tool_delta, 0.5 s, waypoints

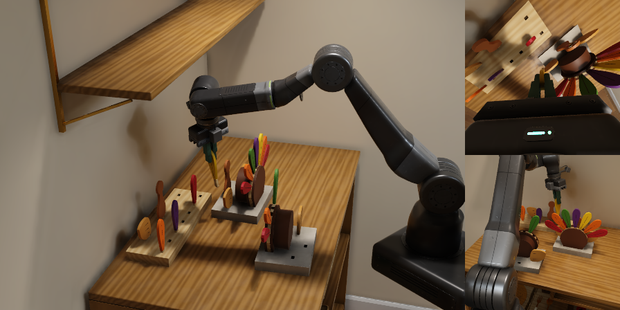R -77 823 1673, 4 98 17, 77 -14 62, 7. Base. Camera 1046, -1 44 90, 100 2 0

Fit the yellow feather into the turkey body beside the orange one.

R436483473500500432493 B500500500
